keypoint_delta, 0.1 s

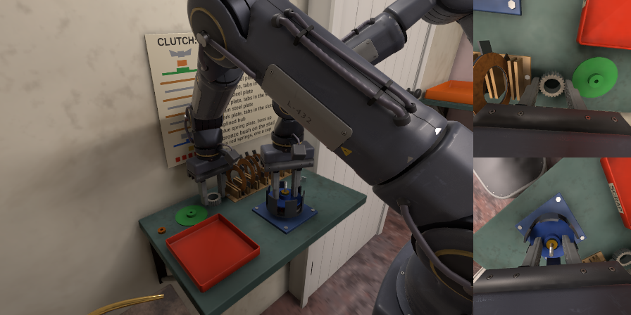R 103 347 522, 1 100 0, -99 1 -15, 35. L -78 389 578, 0 100 0, -78 0 -62, 44. Base. Camera 408, -2 43 90, 100 4 0

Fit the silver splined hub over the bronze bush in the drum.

R500494500499500500499500500 L500500500508500506493500494 B500500500
